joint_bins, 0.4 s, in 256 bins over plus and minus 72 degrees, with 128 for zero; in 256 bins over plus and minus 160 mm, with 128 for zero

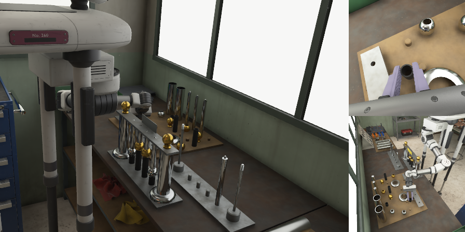R joints -92 72 98 107 155 86 -89, 675 418 867, 26 66 -70, 93 -36 0, 23. Torso joints 685. Base. Camera -276 -1025 1563, 60 71 -36, 78 -61 9

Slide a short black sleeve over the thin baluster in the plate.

128 134 120 135 119 134 133 0 128 128 128 128
